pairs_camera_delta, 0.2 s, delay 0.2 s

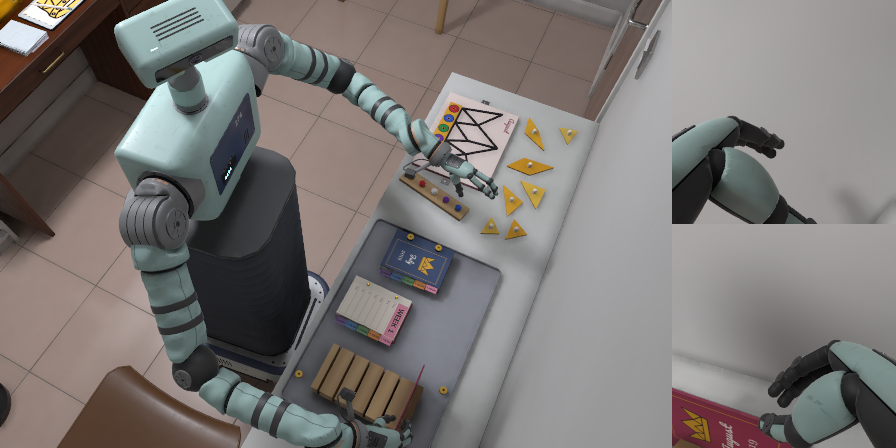R 131 417 1235, 39 -8 92, 86 40 -33, 15, tips 13 26 104, 20 53 105, 6 54 106. L 342 -73 1431, 54 71 45, -59 -5 80, 81, tips 13 10 103, 18 -89 104, 3 -90 105. Base. Camera 1438, -2 -50 -87

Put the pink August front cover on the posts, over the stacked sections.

R: position x=+6 y=-3 z=+19 rotation rx=+0.0 ry=-0.3 rz=-0.4 grip=+1 thumb thumb_x=+0 thumb_y=+0 thumb_z=+0 index index_x=+0 index_y=+0 index_z=+0 middle middle_x=+0 middle_y=+0 middle_z=-1 | base forward=+0 left=+0 turn_left=+0.0
